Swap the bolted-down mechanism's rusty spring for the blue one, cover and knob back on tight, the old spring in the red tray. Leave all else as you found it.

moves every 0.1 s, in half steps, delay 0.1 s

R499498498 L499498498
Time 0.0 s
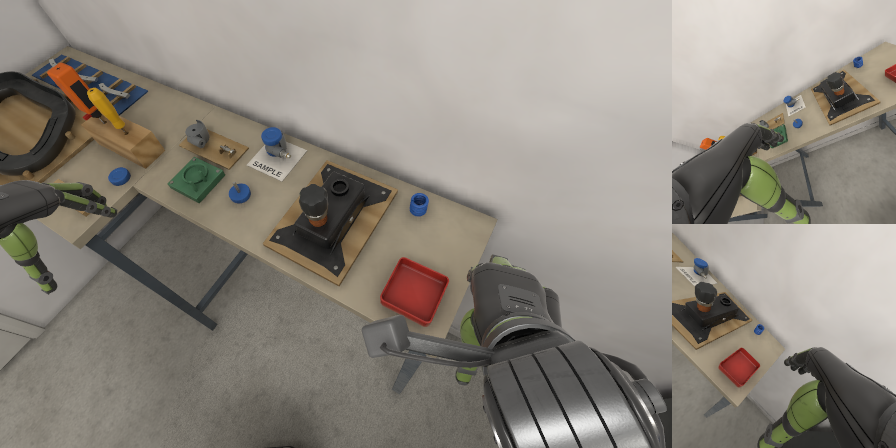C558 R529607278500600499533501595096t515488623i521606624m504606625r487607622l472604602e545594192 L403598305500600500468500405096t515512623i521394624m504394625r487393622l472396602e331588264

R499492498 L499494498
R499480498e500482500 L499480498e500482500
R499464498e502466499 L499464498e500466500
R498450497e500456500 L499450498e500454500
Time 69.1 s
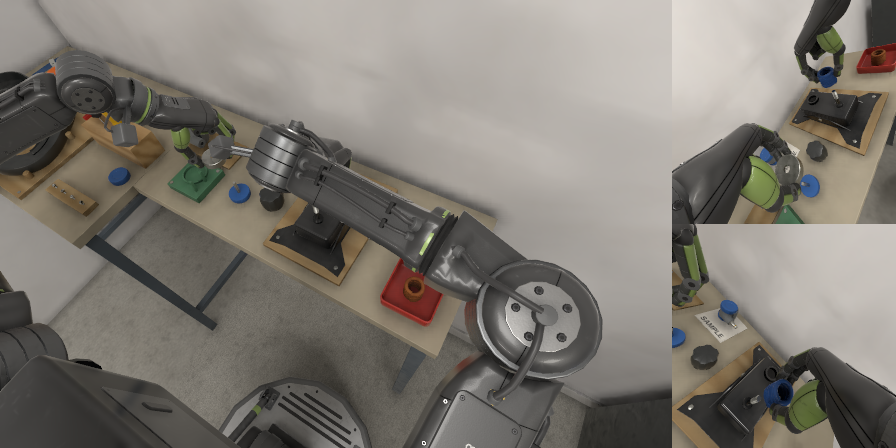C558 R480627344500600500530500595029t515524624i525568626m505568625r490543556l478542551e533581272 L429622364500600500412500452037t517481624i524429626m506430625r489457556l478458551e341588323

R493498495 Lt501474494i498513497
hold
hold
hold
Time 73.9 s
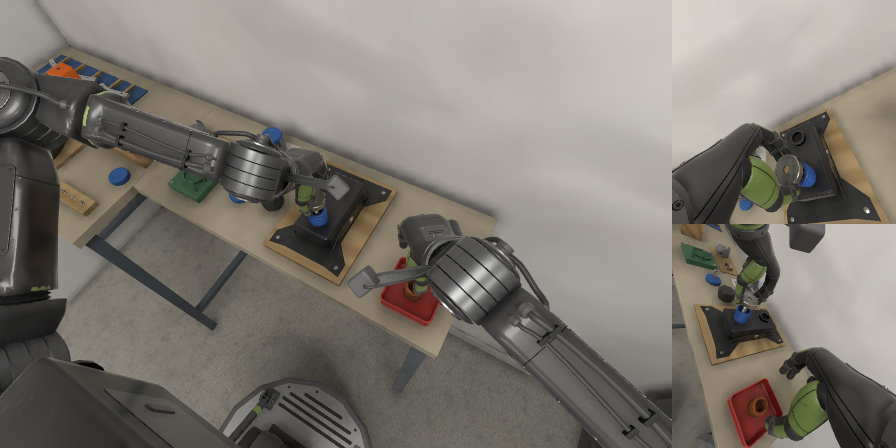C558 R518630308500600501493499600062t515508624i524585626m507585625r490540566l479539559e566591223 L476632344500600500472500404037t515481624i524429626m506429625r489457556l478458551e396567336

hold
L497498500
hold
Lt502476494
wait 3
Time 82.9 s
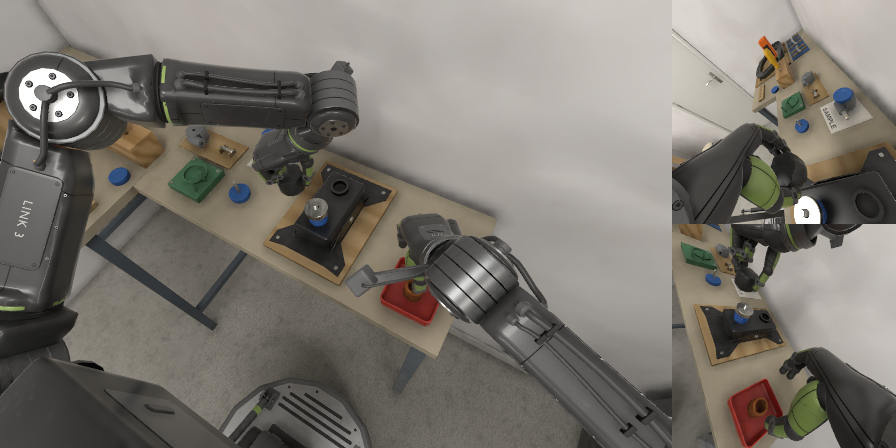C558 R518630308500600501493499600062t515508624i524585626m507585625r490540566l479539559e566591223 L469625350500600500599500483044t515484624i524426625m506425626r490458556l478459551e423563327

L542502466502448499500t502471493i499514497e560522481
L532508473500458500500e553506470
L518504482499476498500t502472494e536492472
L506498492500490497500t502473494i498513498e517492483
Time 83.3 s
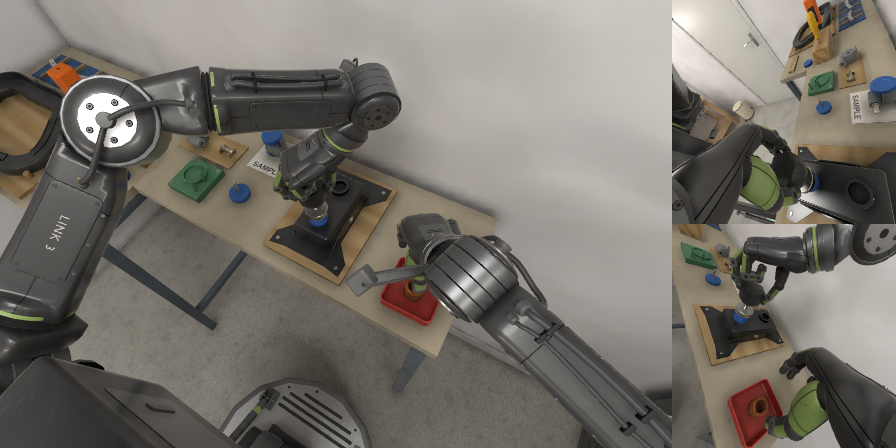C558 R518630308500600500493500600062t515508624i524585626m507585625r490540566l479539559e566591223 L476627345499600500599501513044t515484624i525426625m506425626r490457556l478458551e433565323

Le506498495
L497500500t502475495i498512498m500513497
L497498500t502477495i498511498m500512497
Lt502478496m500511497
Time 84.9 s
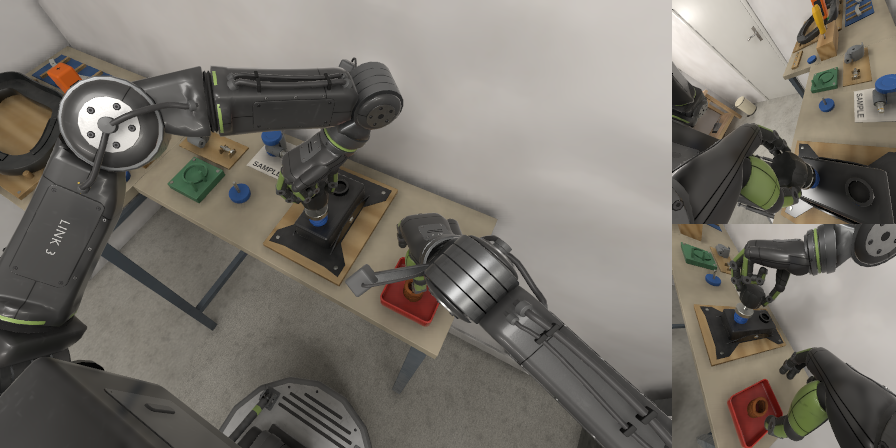C558 R518630308500600501493499600062t515508624i524585626m507585625r490540566l479539559e566591223 L477627344500600500599500515044t516484625i524426626m506425626r490457556l478458551e434564321

L493506501
L496512501
L497514500
L497512500e507502496
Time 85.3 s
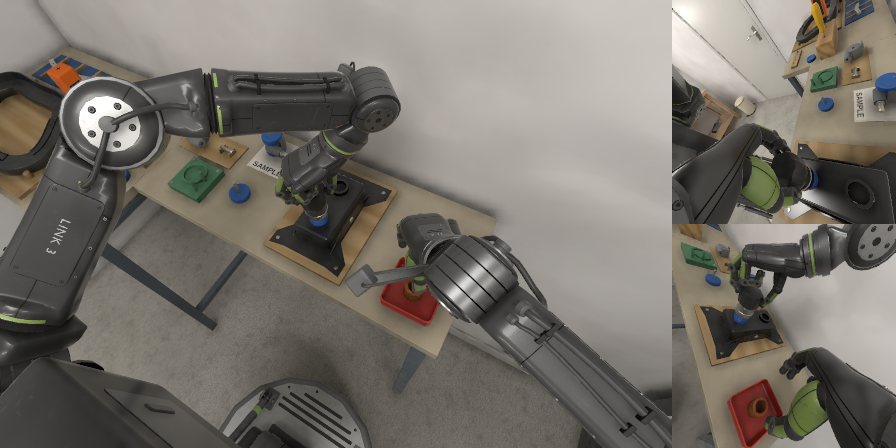C558 R518630308500600501493499600062t515508624i524585626m507585625r490540566l479539559e566591223 L476629345500600500599500515044t516484625i524426626m506425626r490457556l478458551e434564322

hold
hold
hold
L497502500
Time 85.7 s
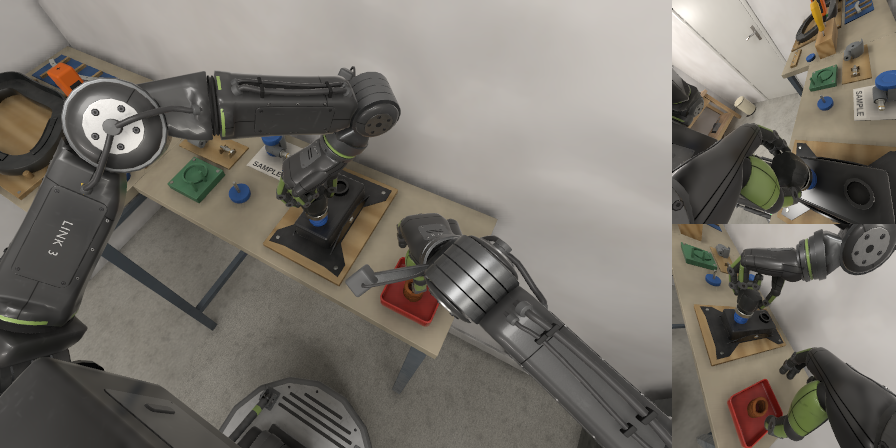C558 R518630308500600501493499600062t515508624i524585626m507585625r490540566l479539559e566591223 L476630345500600500599500515044t516484625i524426626m506425626r490457556l478458551e435564321

L497504500
L497504500500508500500
L497502500500518500500t501477496i498511498e497502505
L497502500500538500500t501477495
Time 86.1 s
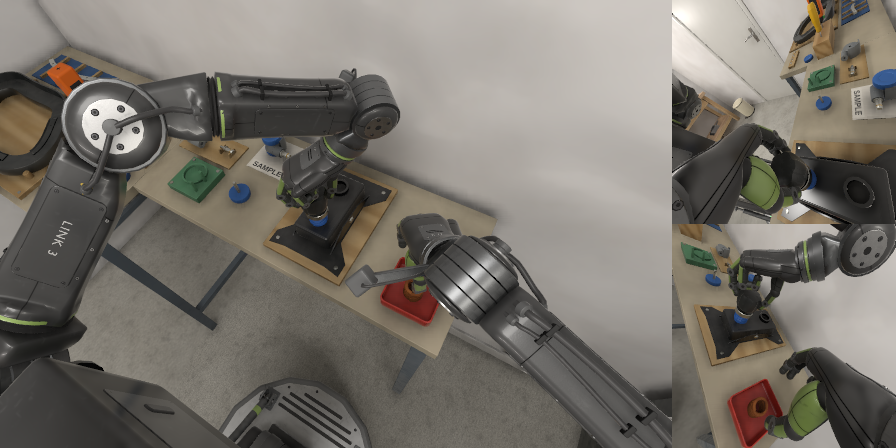C558 R518630308500600501493499600062t515508624i524585626m507585625r490540566l479539559e566591223 L476631345500600500599500511044t516484624i524426626m506424626r490457556l478458551e435565322

L497502500500562500500
L497502500500586500500t501476495m500512497
L497502500500606500500t501475494i499512497
L496502498500614500500t501473494i499513497m500513496e439476515
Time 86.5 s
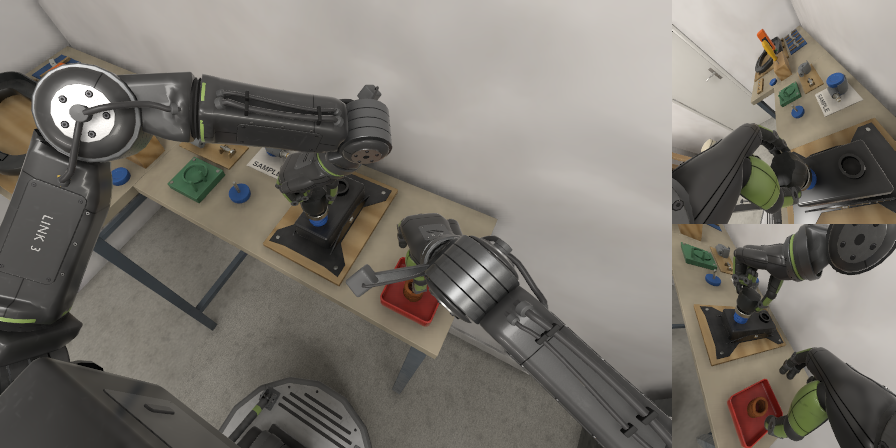C558 R518630308500600501493499600062t515508624i524585626m507585625r490540566l479539559e566591223 L476631345500600500592500461044t516484624i523426626m506425626r490457556l478458551e431561322

L496502498498614501500t501474494e424496534
L496502498498616501500t500473494e410514546
L496502498499616498500
L495502497499616498500
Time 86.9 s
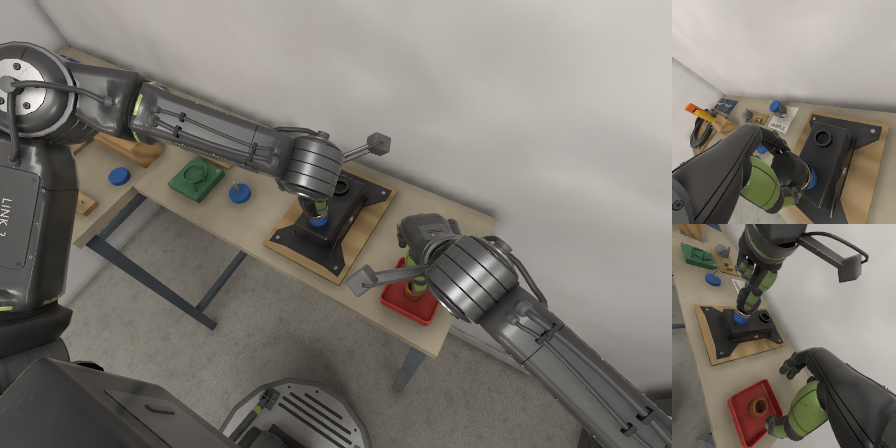C558 R518630308500600501493499600062t515508624i524585626m507585625r490540566l479539559e566591223 L476631345500600500532500405044t516484624i524426625m506425625r490457556l478458551e415559328

L495500497500616500500e394520527
L495502497500616500500
L495502497500614500500e399542521
L495500497500604500500
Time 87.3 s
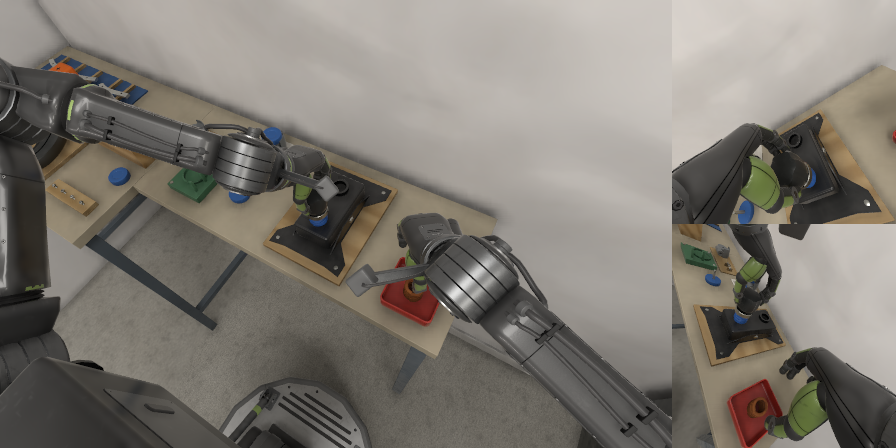C558 R518630308500600501493499600062t515508624i524585626m507585625r490540566l479539559e566591223 L477631345500600500450500413044t516484624i524426625m506425625r490457556l478458551e393563334

L495500497502592499500
L493500498499586498500
L494500500499582498500
L497500500500580500500e487570522
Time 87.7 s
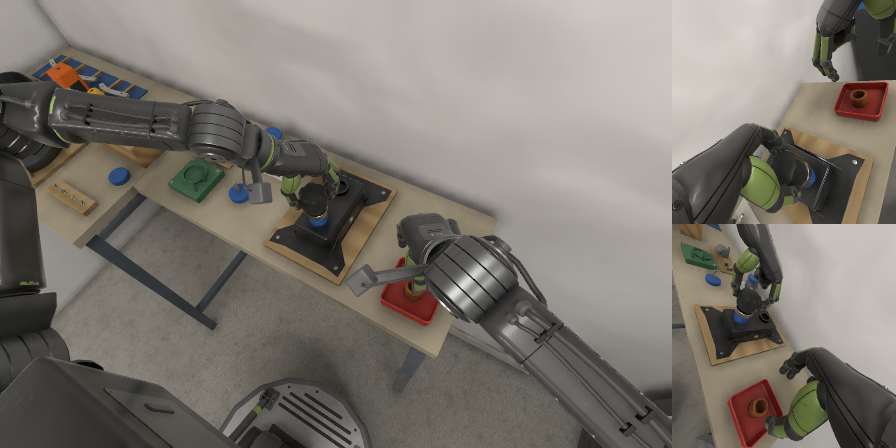C558 R518630308500600501493499600062t515508624i524585626m507585625r490540566l479539559e566591223 L476631344500600500407500463044t516483624i524425625m506424625r490457556l478458551e379573337

L497500500502584499500e502592527
L497500500499590498500e522594526
L496500501499596498500t499474494i498514497
L497500500500602500500
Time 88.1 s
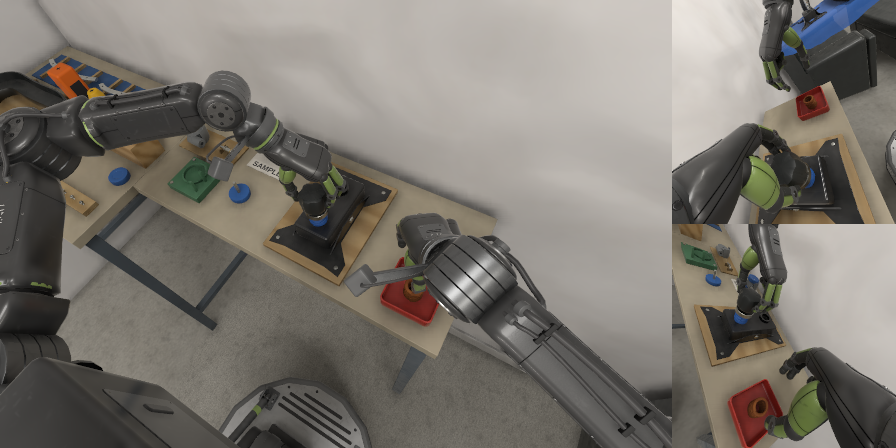C558 R517630308500600501493499600062t515508624i524585626m507585625r490540566l479539559e566591223 L476631344500600500406500535044t516483624i524425625m506424625r490457556l478458551e382592343

L497500500500608500500
L498500501500598500500
L498500501500582500500
L500500500500560500500e566496497
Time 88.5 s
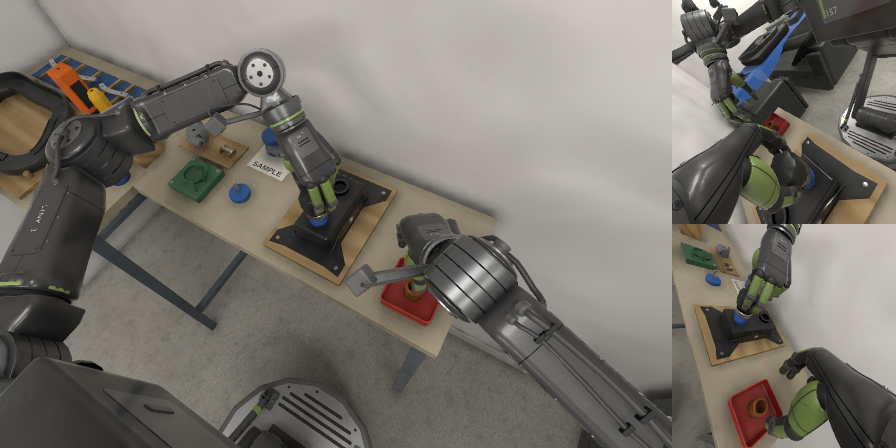C558 R518630308500600501493499600062t515508624i524585626m507585625r490540566l479539559e566591223 L476631344500600500451500587044t516483624i524425625m506424625r490457556l478458551e399597344

L500498500500538500500
L500498500500520500500
hold
hold
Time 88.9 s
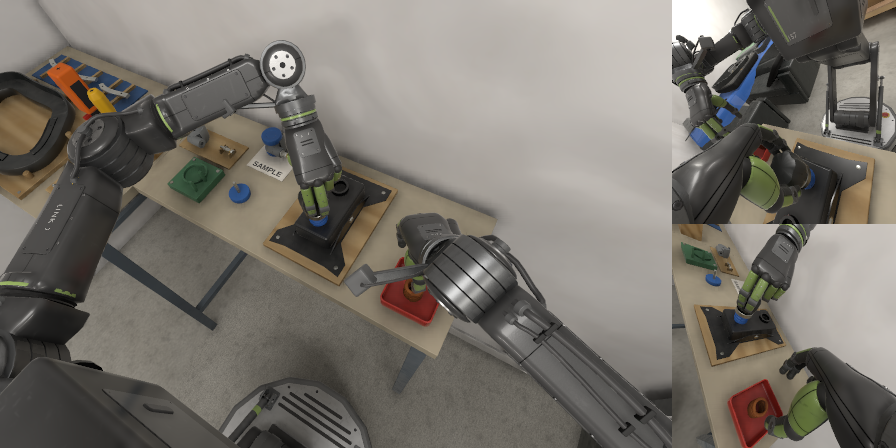C558 R517630308500600501493499600062t515508624i524585626m507585625r490540566l479539559e566591223 L476631344500600500468501595044t516483624i524425625m506424626r490457556l478458551e404596343

Lt498480496i498511498m501511497
L500494500t499493499i499504499m500504499
L500494500501496502500t500501500i500499500m500499500
L502492499501490502500t500503500i500497500m499497500
L502492499500472500500t500505500i500495500m500495500
L499494498500450500500t499508500i499491500m500492500r500502504l501502504
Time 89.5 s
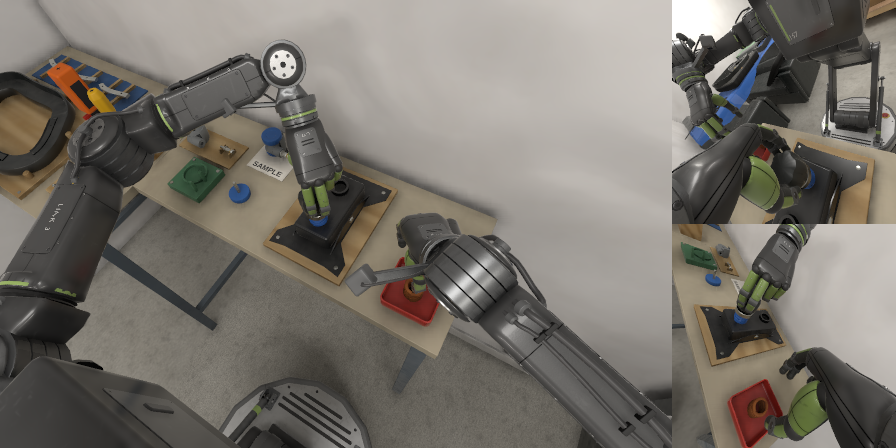C558 R518630308500600500493500600062t515508624i524585626m507585625r490540566l479539559e566591223 L476631344500600500463500593049t516486624i524422625m506422626r490457556l478458551e402596344

L496498498500420500500i499493500l500501503e420494502
L496498498502396499500t499503500m501497500r500502507l501502506
L496496498502392499500r500501504
L497498497500398500500t500499500r500500504l500500503e430460486
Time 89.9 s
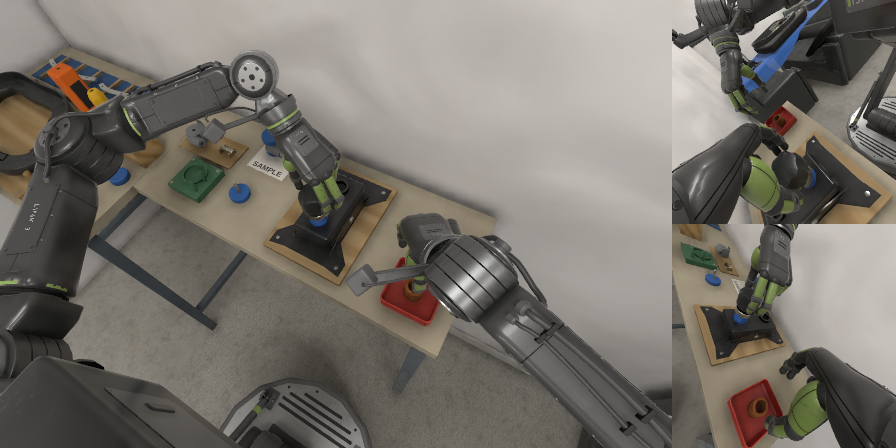C558 R518630308500600501493499600062t515508624i524585626m507585625r490540566l479539559e566591223 L476631345499600501421499562062t515492625i523415625m506415626r490459560l478460554e389594344

L500498497499406498500i500501500r500500502l500500502
L500498497499412498500r500500502l500500502
L500498497500416500500r500500502
L500498497500416500500e507452489
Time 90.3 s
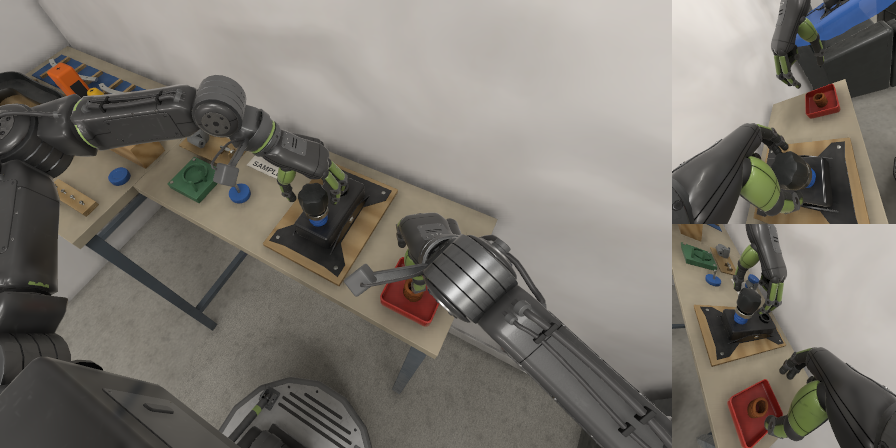C558 R517630308500600501493499600062t515508624i524585626m507585625r490540566l479539559e566591223 L476631345500600500400500495061t515492624i523415625m507415626r490459564l478460558e377586341

L500498497500416500500r500501501
L499498498500412500500e539448490
L499498498500404500500
L500498500500396500500
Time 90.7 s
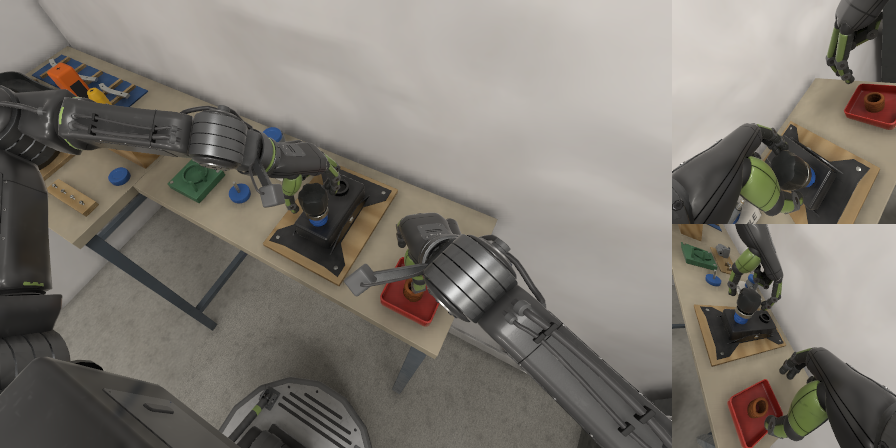C558 R517630308500600500493500600062t515508624i524585626m507585625r490540566l479539559e566591223 L476631344500600500428500431061t515492624i523415625m507415626r490460566l478461559e385573338

L502498499500390500500e599460486
L502498499500386500500
L499498498501382502500e612478478
L497498497500382503500e607488474
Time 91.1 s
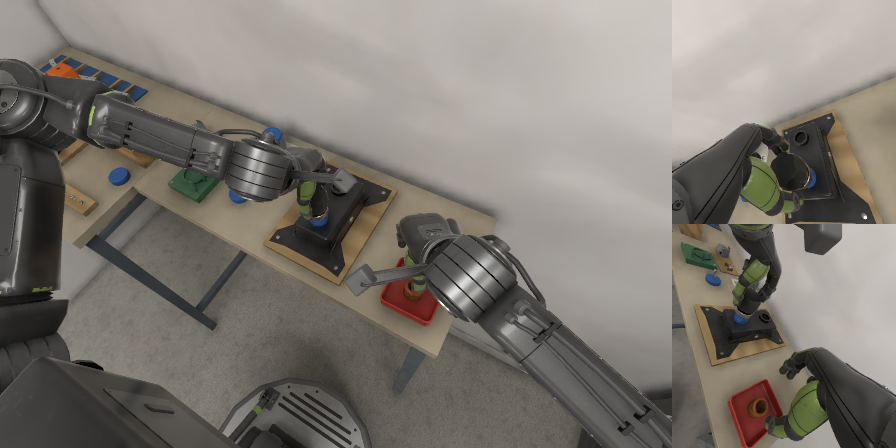C558 R518630308500600500493500600062t515508624i524585626m507585625r490540566l479539559e566591223 L477631345501600500491500400061t515492624i523415625m507415626r490460566l478461559e400568336

L497498497498382501500e599484465
L497500497498382501500
L499498498500384500500e579504469
L499500498500386500500e568504468
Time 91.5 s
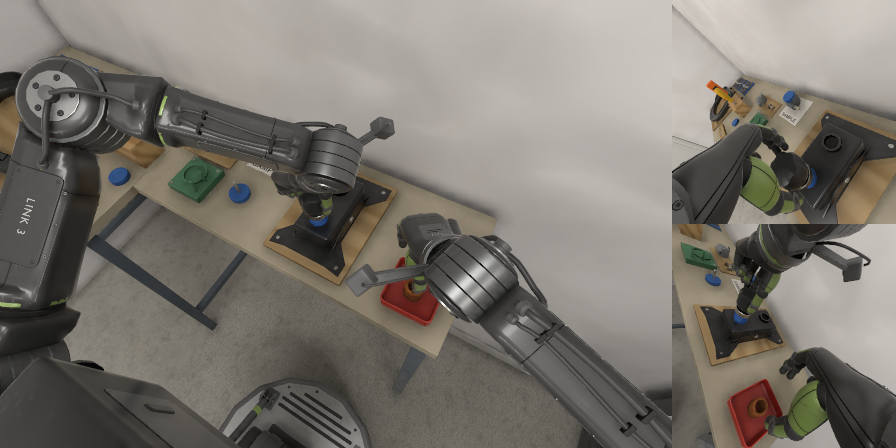C558 R518630308500600501493499600062t515508624i524585626m507585625r490540566l479539559e566591223 L476630344500600500571500429061t515492624i523415625m507415626r490460566l478461559e421566330

L499496498502400499500e552504474
L497498497500418500500
L496500498500440500500e525506486
L496500501500460500500e525486474
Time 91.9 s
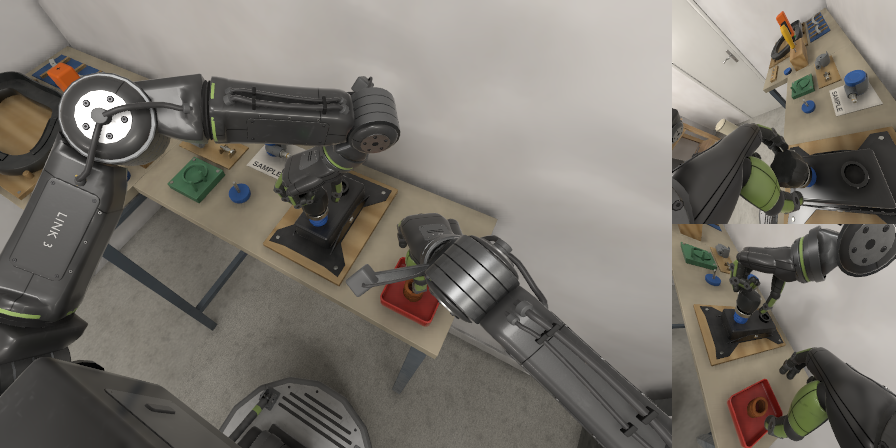C558 R518630308500600501493499600062t515508624i524585626m507585625r490540566l479539559e566591223 L477630344500600501600500496061t515492624i523415625m507415626r490460566l478461559e432567325

L497496500502480499500
hold
hold
hold
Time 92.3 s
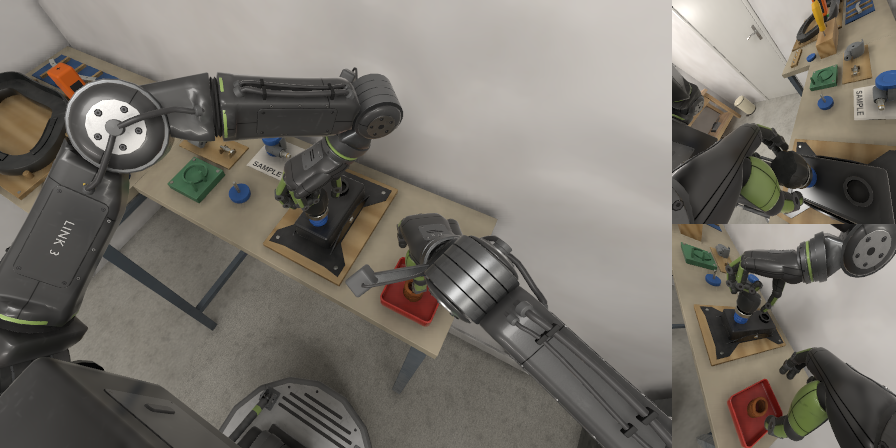C558 R518630308500600501493499600062t515508624i524585626m507585625r490540566l479539559e566591223 L477631344500600501599500516061t515492624i523415625m507415626r490460566l478461559e435565322

L497502500t500490500i500511500m500511500e505500496
L497502500t500488500i500512500m500512500
L499500498500508500500t500489500m500507500
L499500498499518498500t500501500i500499500m500500499e497502505
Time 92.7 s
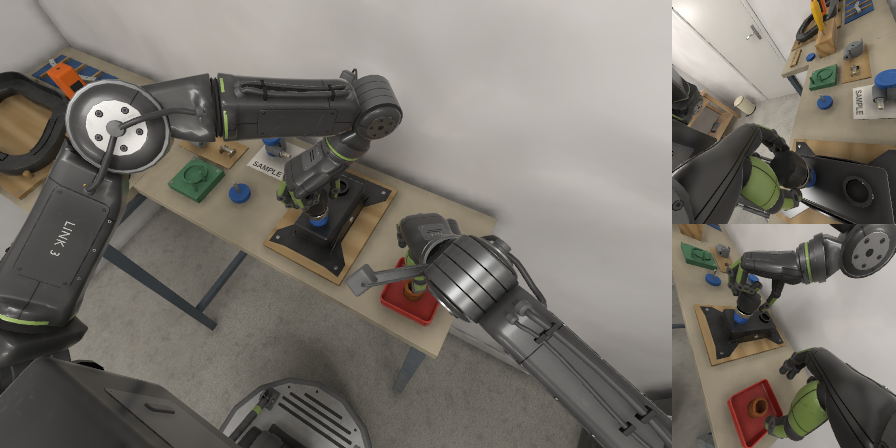C558 R518630308500600501493499600062t515508624i524585626m507585625r490540566l479539559e566591223 L477631344500600501599500515048t515485625i524422626m507422626r490460566l478461559e435565321

L499500498499538498500t501488498i499507499m499508498r500500499
L497500500500562500500t501474493i499515497m499516495r500500497l500500498
L497498500500588500500t503463488i498521495m499521493l501500497
L497498500500604500500r500500497
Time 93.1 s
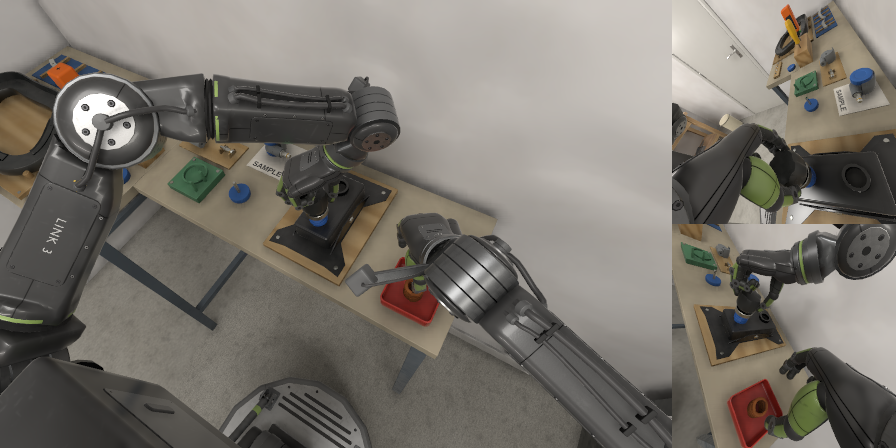C558 R518630308500600501493499600062t515508624i524585626m507585625r490540566l479539559e566591223 L477631344500600500599500487044t516483624i523423626m506423625r490460565l478461559e433563321

L497498500500610500500t502463488i498521495m500521493r500500497l501499498e439474515
L497498500500612500500t502465489m500520494l500500498e424494534
L497498500499612498500t501467490i499519496m500519494r500500497l500500498e410514546
L497498500500614500500t501471492i498517497m500516496r500500497l500500498
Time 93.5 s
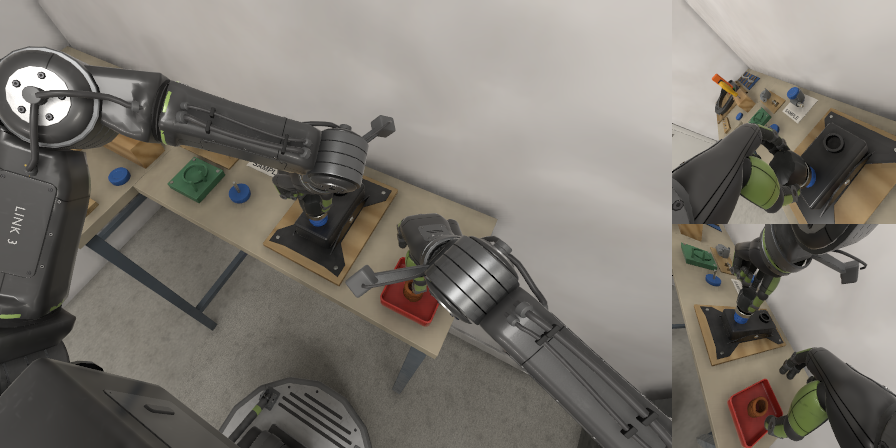C558 R518630308500600501493499600062t515508624i524585626m507585625r490540566l479539559e566591223 L476631344500600500551500414043t515482624i524424625m506424625r491460561l479460555e415559328

L497498500500614500500t501474493i498514497m500515496l500499498
L499498498500614500500t501476495i498512498m500513497r499499498l500499498e396520529
L499498498500614500500t501479495i499511498m500512497l500499498
L497498497499610498500t501480496m501511497r500499498e401540519
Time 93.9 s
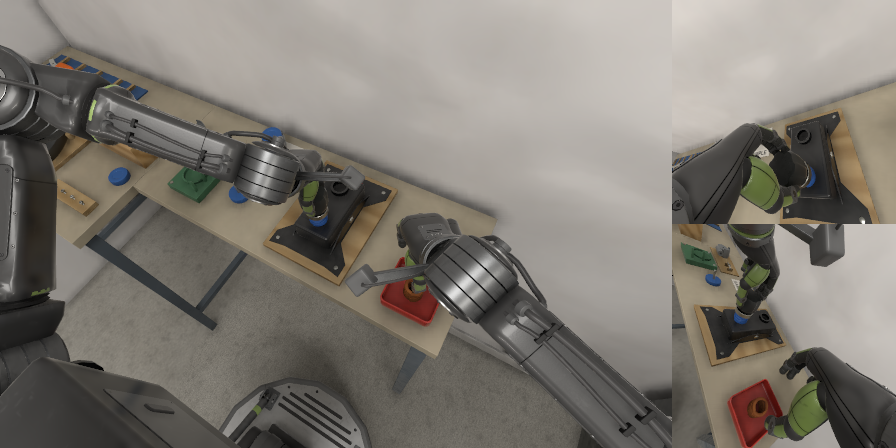C558 R518630308500600501493499600062t515508624i524585626m507585625r490540566l479539559e566591223 L476632344500600500478500402044t515483624i523425625m506424625r490460558l479459553e398561333

L497498497499600498500i499510498r500499499
L497496497500590500500t501478496i499511498l500499499
L499496498500584500500t501475495i499513498m500513497r500498499
L500496497499582498500t501473493i499514497m499514496
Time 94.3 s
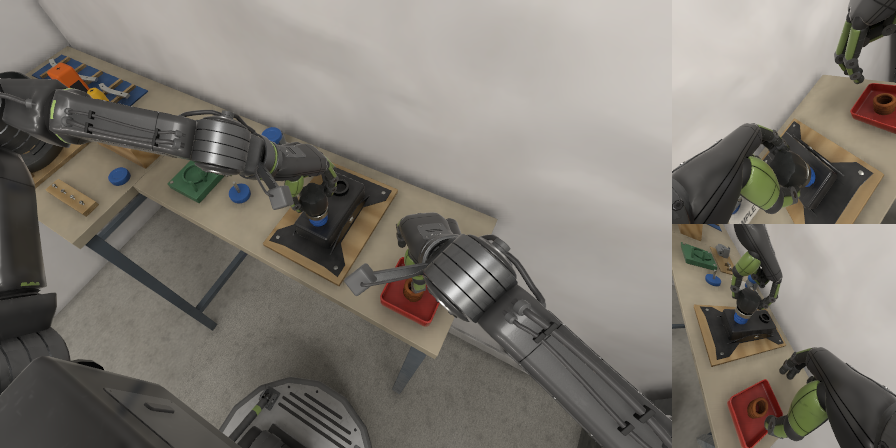C558 R517630308500600501493499600062t515508624i524585626m507585625r490540566l479539559e566591223 L476632344500600500417500444044t515483624i524424625m507424625r490459557l478459551e381570336

L500496497499580498500e487568522
L500496497500582500500e505590527
L499496498500588500500t502474494i498512498e525592526
L499496498500594500500
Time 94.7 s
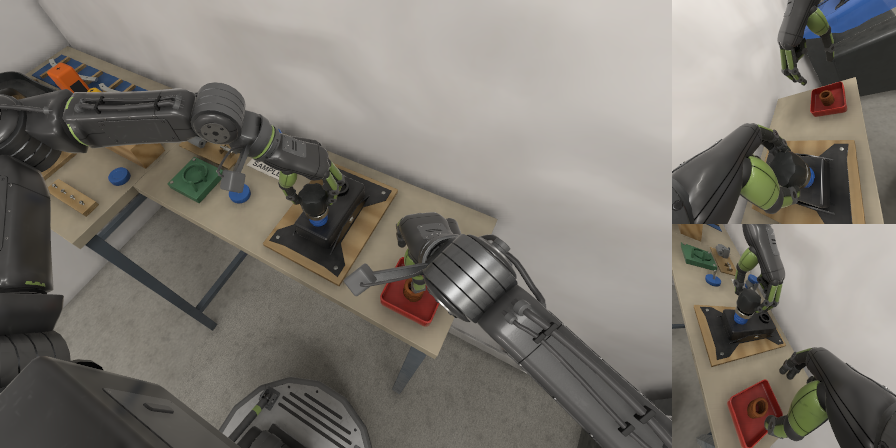C558 R517630308500600501493499600062t515508624i524585626m507585625r490540566l479539559e566591223 L476632344499600500400499509044t514483624i524425625m506424625r490457556l478458551e379590342

L500496500502602499500
L502496499502608499500
L500496497502598499500t500475495m501512497
L500496497500582500500e580502498
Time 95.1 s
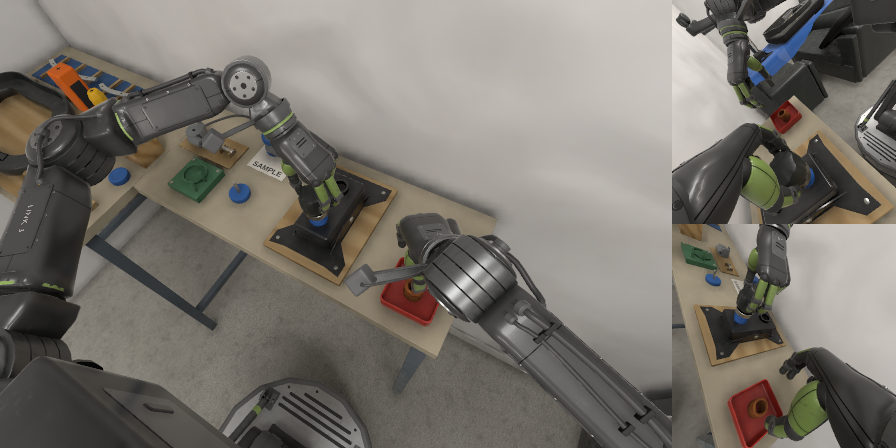C558 R517630308500600501493499600062t515508624i524585626m507585625r490540566l479539559e566591223 L476632345500600500427500568044t516483624i524425625m506424625r490457556l478458551e391596344

L500496497500560500500t500476495
L500496497501538502500
L500496497503520500500t500476495i499511498
hold
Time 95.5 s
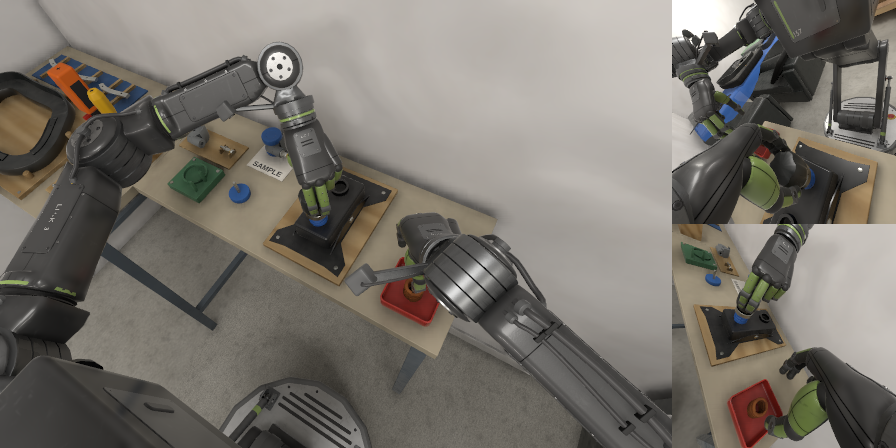C558 R518630308500600501493499600062t515508624i524585626m507585625r490540566l479539559e566591223 L476632344500600499465501594044t515484624i524425626m507425626r490457556l478458551e403597343

hold
L499494498t500482497i498508499m500508498
L499492498t500494499i499503499m500503499
L499492498500498500500t500501500i500499500m500499500
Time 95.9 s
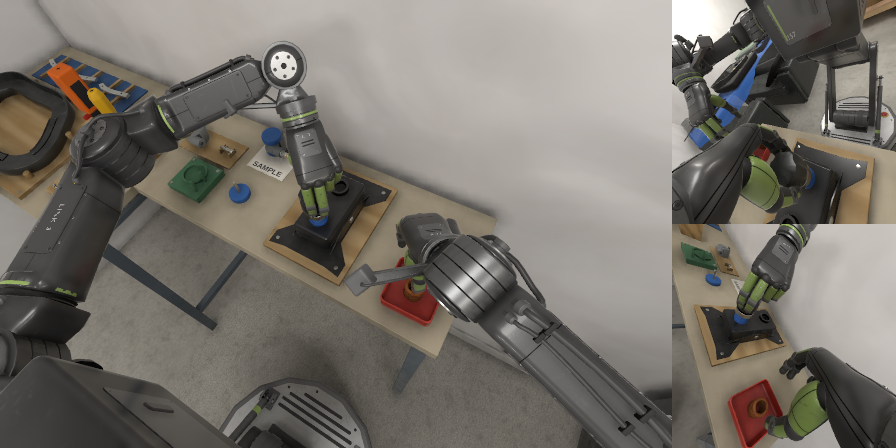C558 R517630308500600501493499600062t515508624i524585626m507585625r490540566l479539559e566591223 L476632344500600500468500595044t515484624i524425626m507424626r490457556l478458551e404597343

L497492500500492500500t500503500i500497500m500497500
L497494500500472500500t500505500i500495500m500495500
L497498500500448500500t500508500i500490500m500491500r500500503l501502502e447494503
L497500500501420502500t500505500i500493500m499493500r500501504l500501503
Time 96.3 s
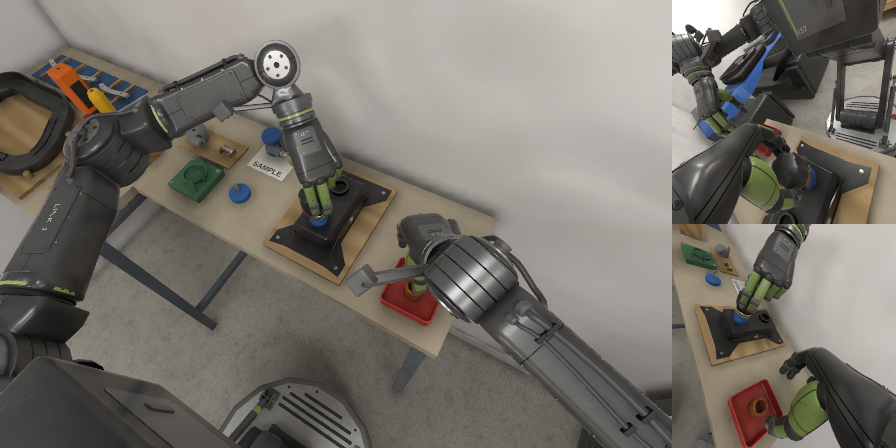C558 R518630308500600501493499600062t515508624i524585626m507585625r490540566l479539559e566591223 L476631344500600500454500589053t515488625i524421626m507420626r490457556l478458551e402596344

L497498500501398502500r500502507l501502506
L497498497499394498500r499501504l500501503e414480492
L497498497500398497500t500499500m500500499r499499504e427462486
L497496497502406499500r500500502l500500502
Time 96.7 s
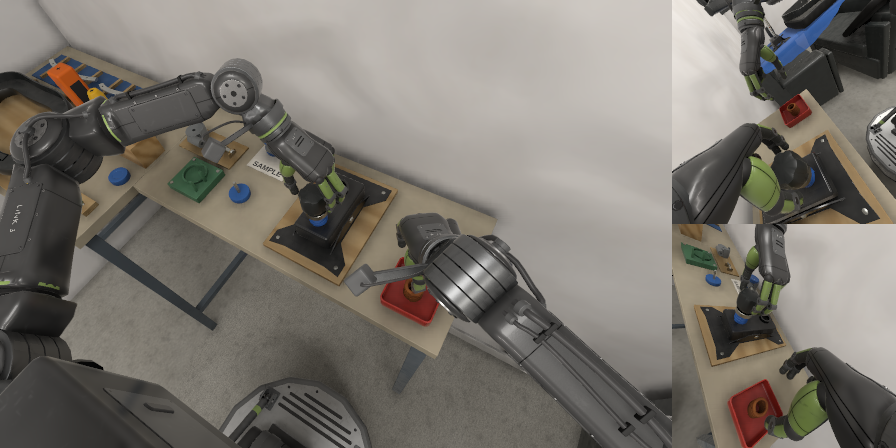C558 R517630308500600501493499600062t515508624i524585626m507585625r490540566l479539559e566591223 L476631345500600501404499527062t515492625i524415626m506414626r490459563l478460556e381591342

L500498497500414500500r500500502
L500498497499416498500e490456488
L500498497499416498500r500501501l500500502
L500498497500416500500r500501501e522452492
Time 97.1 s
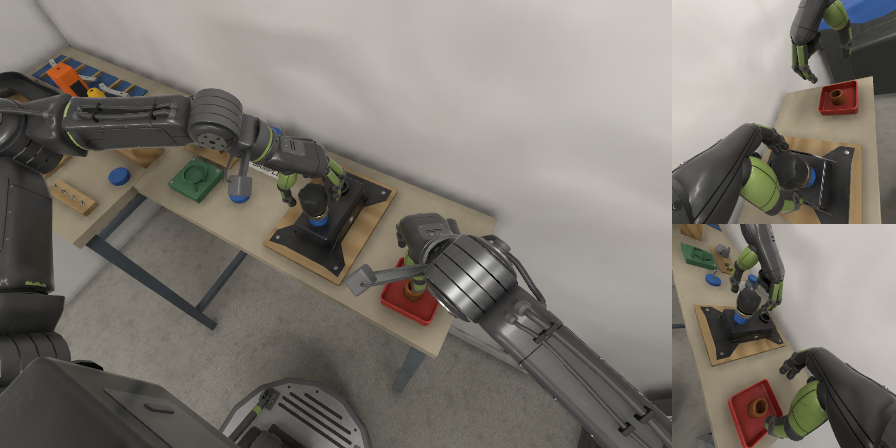C558 R518630308500600501493499600062t515508624i524585626m507585625r490540566l479539559e566591223 L476631344500600500406500465061t515491625i524415626m506415625r490459565l478460558e377582340

L499498498500412500500
L500498500500402500500r500500501l501501501e562450492
L500498500500394500500r500500501
L502498499500390500500
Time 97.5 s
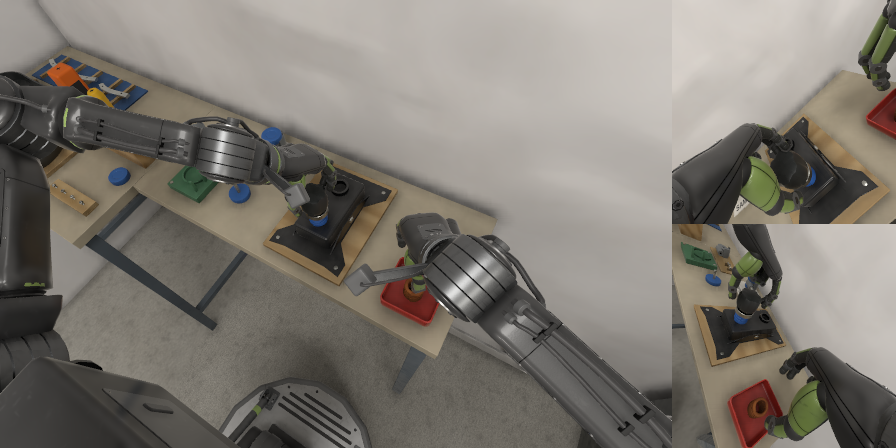C558 R517630308500600500493500600062t515508624i524585626m507585625r490540566l479539559e566591223 L476631345500600500443500418061t515491625i524415626m506415625r490460566l479461560e385574338

L502498499500386500500e611468482
L499498498500384503500
L497496497500382503500e608486473
L499500496498380501500e602486465
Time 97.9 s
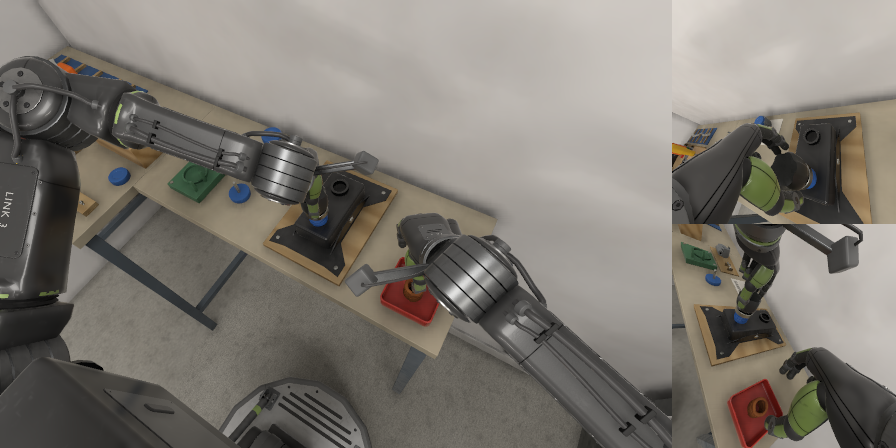C558 R518630308500600500493500600062t515508624i524585626m507585625r490540566l479539559e566591223 L476631345500600500523500403061t515491625i524415626m506415625r490460566l479461560e406567335

L499498498500382500500e591492464
L499498498500382500500e579500466
L497498497500384500500e569502467
L499498498500400500500
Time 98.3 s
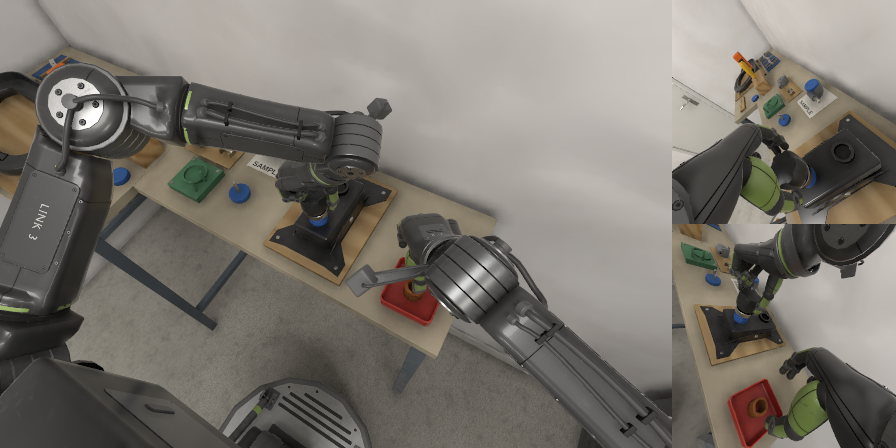C558 R518630308500600501493499600062t515508624i524585626m507585625r490540566l479539559e566591223 L477631344500600500590500456061t515491625i524415626m506415625r490460566l479461560e425565328

L497498500500418500500e535520491
L494500500500442500500e527502485
L496498498500462500500e526482472
L499496498500480500500
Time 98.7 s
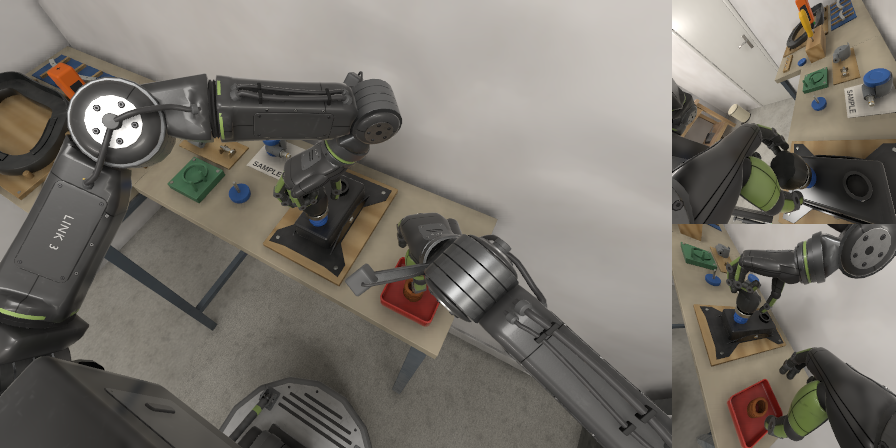C558 R518630308500600500493500600062t515508624i524585626m507585625r490540566l479539559e566591223 L476631344500600500600500509061t515491625i524415626m506415625r490460566l479461560e433567324

hold
hold
hold
L496500498t500496500i500504500m500505501
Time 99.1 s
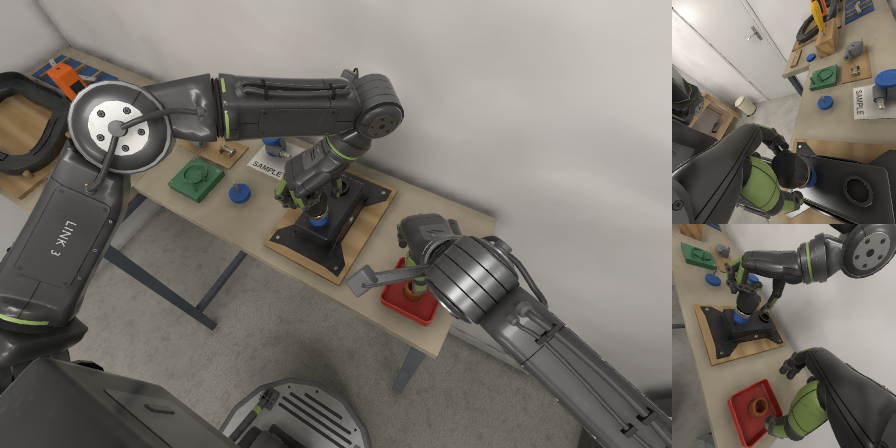C558 R518630308500600501493499600062t515508624i524585626m507585625r490540566l479539559e566591223 L477631344499600500599501515061t515491625i524415626m506415625r490460566l479461560e435565322

L496502498t500488500i500511500m500512501
L497502500502508499500i500511500m500512500
L497500500502518499500t500497500i499502500m500502500
L497498500499538498500t501487498i499505499m500506498r500500498l500499498e490494503
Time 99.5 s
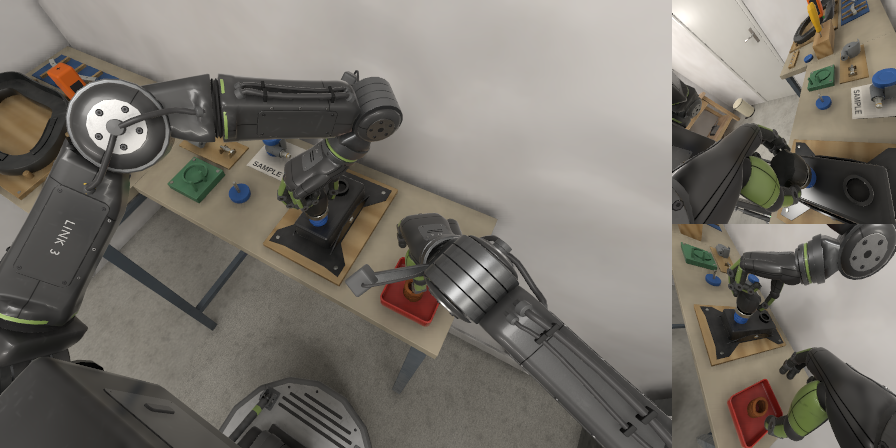C558 R518630308500600501493499600062t515508624i524585626m507585625r490540566l479539559e566591223 L476631344500600500599500511046t515484625i524422626m506423626r490460566l479461560e435565322

L497498500499560498500t502472493i498513498m500513496r500500497l500500497
L497498500500586500500t502464488i498518496m500517494l501500497
L496498501500604500500t502466489r500500497l501500497
L496498501500612500500t503463487i499522495m500521493r500500497
